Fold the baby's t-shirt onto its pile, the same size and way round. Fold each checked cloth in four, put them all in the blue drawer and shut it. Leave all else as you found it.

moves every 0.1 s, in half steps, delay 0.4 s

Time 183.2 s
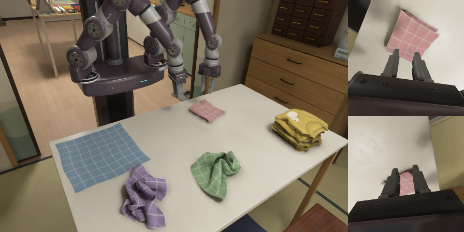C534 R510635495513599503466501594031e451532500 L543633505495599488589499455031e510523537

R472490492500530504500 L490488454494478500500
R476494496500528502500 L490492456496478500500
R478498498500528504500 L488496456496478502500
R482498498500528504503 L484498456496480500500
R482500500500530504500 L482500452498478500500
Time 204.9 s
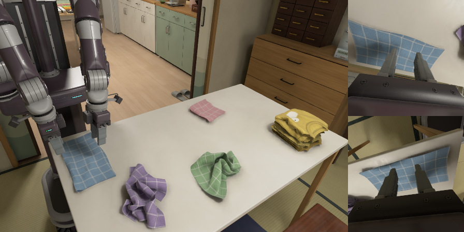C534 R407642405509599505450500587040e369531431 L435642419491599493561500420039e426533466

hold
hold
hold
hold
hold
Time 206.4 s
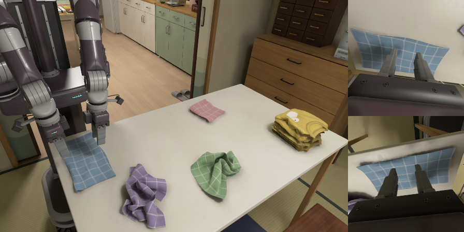C534 R409643404509599506445500583040e370532430 L434643421491599494556500417039e426533466

R508540500498500500500 L492538500
R508538500 L492538500
R508532500 L494534502
R504528500 L496526500500500500500
R500520500 L496520500
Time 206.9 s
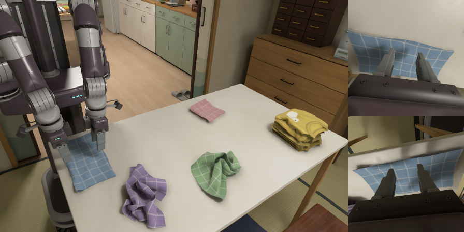C534 R411649403508600506445500583049e373536427 L433649420492600495556500417048e426535463

R500514502 L498514502500500498503
R500510502498500500500 L498510502
R500508502 L498508502500500500500
R498506500 L500506502
R498504500 L500504502500500500497
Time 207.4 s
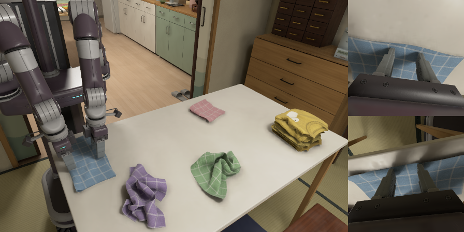C534 R412658403508600505445500583049e378542424 L432657420492600495555500417050e427541458

hold
hold
hold
hold
hold
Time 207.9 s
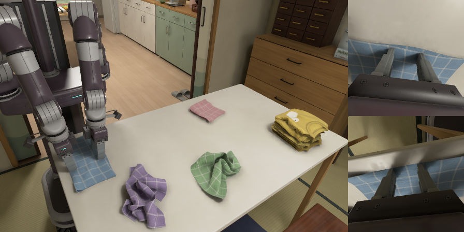C534 R413659403508600504445501583049e379543424 L432659420493600495555500417048e427542457

R498504500502500500494 L500504500500500500494
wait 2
R498504502500500502500 L500504502498500500500
R498504502500500502493 L500504502498500500493
hold
L500504500
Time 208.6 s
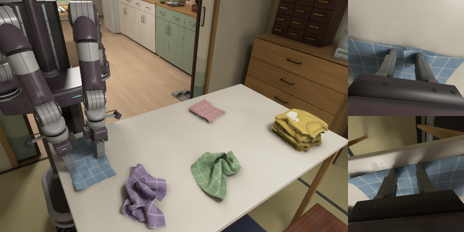C534 R413659403508600505445500583043e379543424 L432659420492600496556501417042e427542457

hold
R498504502502500500494 L500504500500500500493
hold
hold
hold
R496504504500500500493 L500504500498500500493
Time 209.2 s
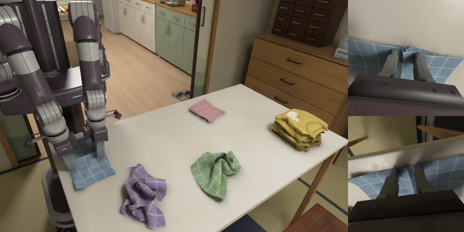C534 R413659403507600504445501583036e379543424 L432659420492600495555500417036e427542457

hold
hold
R498504502
R498504502502500502493 L500504502500500500494
hold
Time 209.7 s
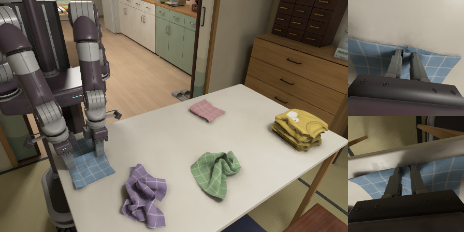C534 R413659403508600504445501583023e379543424 L432659420492600495555500417022e427542457

hold
hold
R498504502500500500494 L498504502500500500493
hold
hold
hold
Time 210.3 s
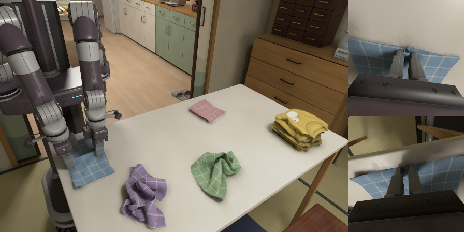C534 R413659403507600505444500583016e379543424 L432659420492600495555500417016e427542457

R498504502502500500495 L500504502498500500494
hold
R498504502500500500500 L500504500500500500500
hold
L500504500500500500495
hold
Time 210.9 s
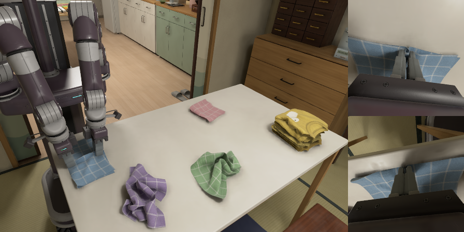C534 R413659403508600505444500583005e379544424 L432659420493600495555500417010e427542457

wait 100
R498498502 L500496500
R498488502 L500488500498500500500
R498474502 L500474502
R498460502498500498500 L498460502498500498500
R498448502496500498500 L498450502498500498500
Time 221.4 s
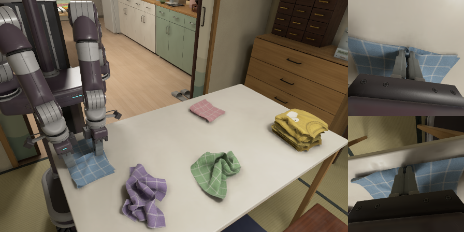C534 R413659403508600505444500583005e379543424 L432659420493600496556500417009e427542457

R498442500496500498500 L500444500498500498500
R500440500 L500440500498500498500
R500438500498500498500 L500438500496500498500
R500438500496500498500 L500438498496500498500
R500442500496500498500 L500440498496500496500
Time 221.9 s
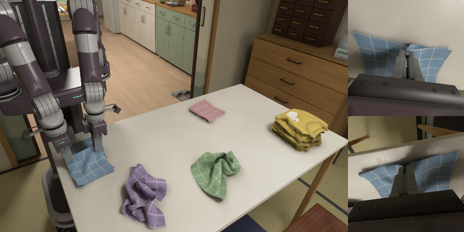C534 R412651403508600503444502583005e375538427 L432651420493600494556498417008e426537462

R500448500496500498500 L500448500496500496500
R500454498496500498500 L500454500496500498500
R500466500496500498500 L500466498496500498500
R500476498494500496500 L500476496496500496500
R504486492494500496500 L504484490494500496500
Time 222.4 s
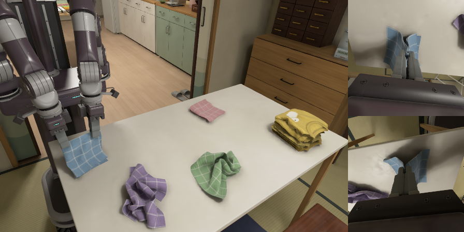C534 R413635403511599500445506583005e368529434 L432634420496599490556494417008e422528472

R508490482494500496500 L508490482494502496500
R516494470492500494500 L516494468492502494500
R522496458490502494500 L522496458490500492500
R527496450490502494500 L526496452488500492500
R527496450490502492500 L529496448488502494500
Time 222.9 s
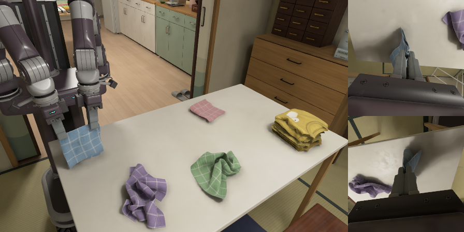C534 R413626402514599495445512583005e363525438 L433626418499599486555489418008e421524477

R526496452490500492500 L529494450490502494500
R524496456490500494500 L524494456492500494500
R516496466492502496500 L518496468492500494500
R510496480 L512498480
R502500496 L502502494
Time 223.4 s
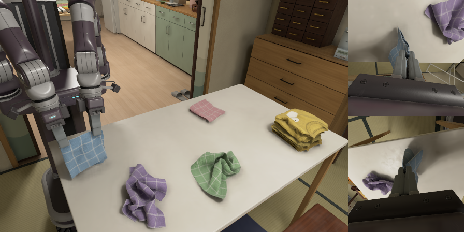C534 R419625390519597487447521582005e366528434 L439625406504597477553479418008e422527472

R496506506 L496506506
R490512516498500498500 L490512516
R486518522 L486516522
R484520524 L484520524
R484522524 L484522524
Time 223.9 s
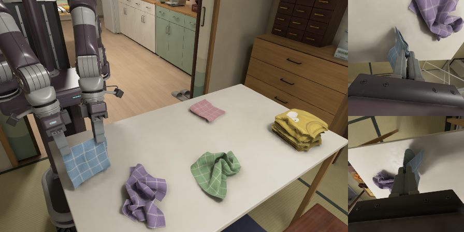C534 R423625382522596482448527581005e368531431 L443625398507596472552473419008e424530469

R482524526 L482526526
R480526530502500502500 L480526530
R480528532 L478528534502502502500
R478532536502500502500 L476532536504500504500
R476532536504500502500 L476534536504500502500
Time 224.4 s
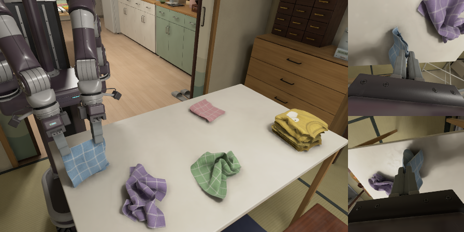C534 R420631388523596481448528581005e367529432 L440631404507596472552473419008e422529470

R474532536504500502500 L476534536504500502500
R476530536504500504500 L476530534504500502500
R478528534504500504500 L478528532504500502500
R480526530504500502500 L480526532
R482524528 L480524530502500502500
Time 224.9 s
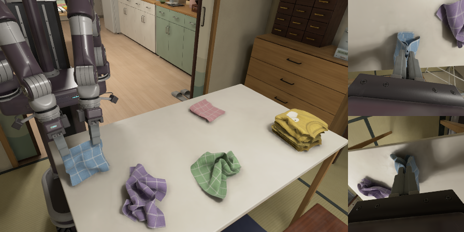C534 R415639396521596484448525581005e368530433 L435639412506596474552475419008e421530470

R480522530502500502500 L480522530502500504500
R480522532502500502500 L480522530504500502500
R482522530504500502500 L480522528
R482522528 L482522530502500502500
R482520526 L482520526502500502500
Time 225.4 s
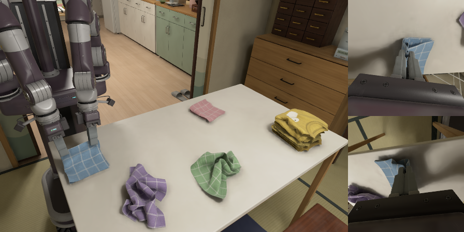C534 R409647404519597487447522582005e370531434 L429647421505597477553478418008e420531468

R484518526502500502500 L484518524502502502500
R486514522 L486516522
R488512518502500500500 L488512518502500502500
R492508514 L490508514
R496504510 L494504508
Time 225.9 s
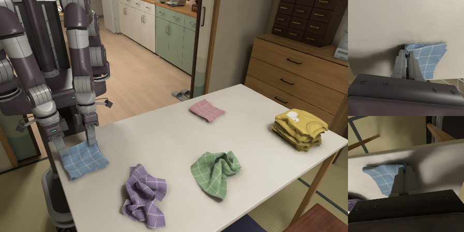C534 R404654412518598489447519583005e372533434 L424653428503598479553481418008e419533467

L496500504
hold
R498498500
Re504498496
hold
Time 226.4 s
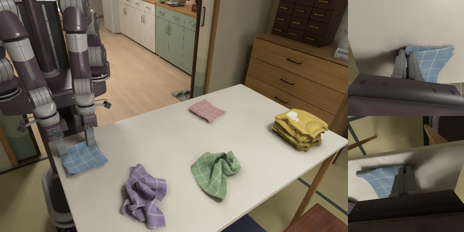C534 R402657416517598490447518583005e373535435 L422657432502598481553483417008e417535467

hold
R498498504502500500504 L498500504500500500509
R496498506504500502512 L496498506502500502510
R496498508504500502500 L494496508504500502505
R494498510504500504500 L494496510504500502500
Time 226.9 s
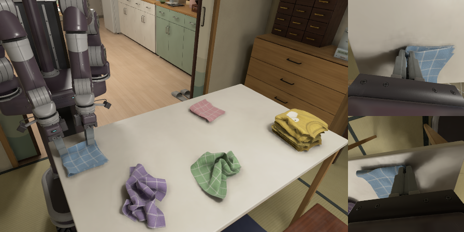C534 R401657416517598490447518583005e372535436 L421657432502598481553483417008e417535467

R492496512504500504500 L492498514506500504500
R488496518506500504500 L490498516506500504503
R486496522508500504500 L486498520506500504500
R486496522508500504504 L484496522508500506500
R488496518506500504500 L486496520
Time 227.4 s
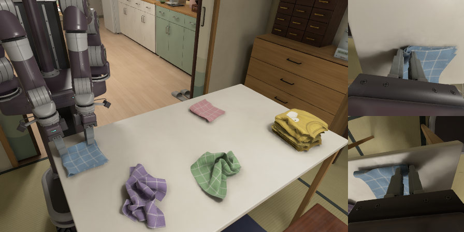C534 R401657418515599493447514583017e372535436 L421656434500599483554486417016e417535468

R490494514506500504506 L492494514504500504503
R494484506 L498482508504500502500
R496470500 L502468504504500502503
R494456496502500502500 L504456502
R496448494502500502504 L506448502
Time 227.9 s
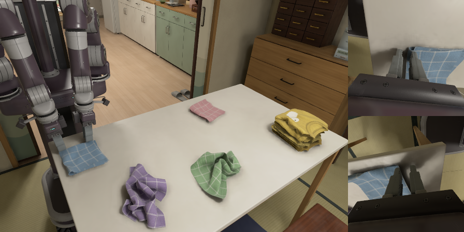C534 R398656422511599499446507584021e370534437 L417656439496599489554493416019e417535470

R498454496 L508454502502500500500
R496466498 L506466500
R498482498 L502482500
L500494500
hold
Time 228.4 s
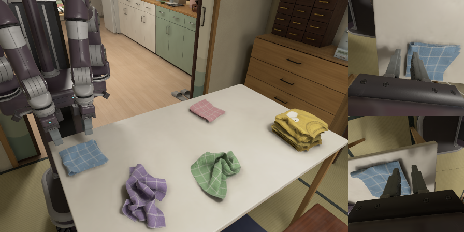C534 R396647422510600502446504584027e364528440 L418647440495599491554496416025e417529477

hold
R498496498500502500500 L502496500500498500500
R500492492502504498500 L504494496498494502500
R502488486502508498500 L510490490498490504500
R502486480502514498500 L516484484498486504500
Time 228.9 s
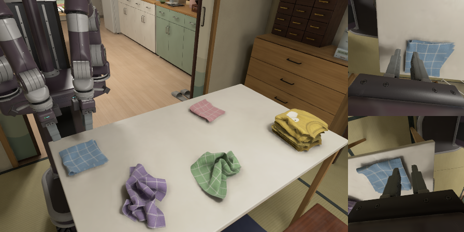C534 R396643422509600502446504584027e361526441 L419642440494600492554497416025e417527480

R502482472504518496500 L520480480498484504500
R504478466504520494497 L524478476498480506500
R504476462504524494500 L528476472496476506500
R504474458504526494500 L530474468496474506500
R504474456504528494500 L530474468496472506500
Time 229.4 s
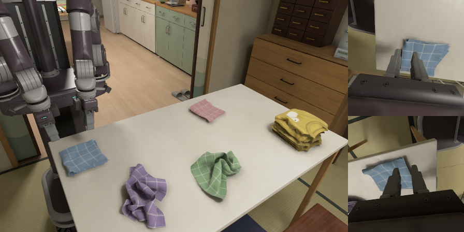C534 R396640418511599502452503588027e360525440 L421640437493599491560497420025e418526481

R504474452502530494500 L532474466494470504497
R504476452502530494500 L532476466494470504500
R502478454502528494497 L530476468494470504500
R502480454500528494500 L528480468494470504500
R502482456500530496500 L526482468496472502500
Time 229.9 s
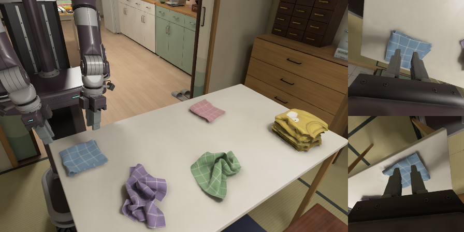C534 R397634407517598504474501596024e356525437 L429634429489598486577499436025e422526481

R500488460500528496500 L524488472496474502500
R500492464500526498500 L520492476498476502496
R498496468498524500500 L516496478498476500500
R496498466498524500496 L512498476498476498494
R494502466500524500500 L508500476500474500500
